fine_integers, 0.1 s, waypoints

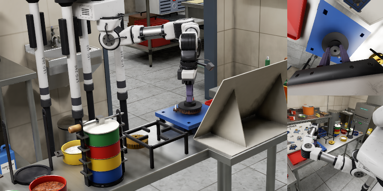R 800 -130 108, 0 0 -100, 52 -86 0, 29. Camera 1888 -1534 760, -65 68 -34, 74 67 -5
80026,-12950,10810,-30239,-8406,37,2877

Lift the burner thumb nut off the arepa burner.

79987,-12953,11109,-25327,-18571,-225,0
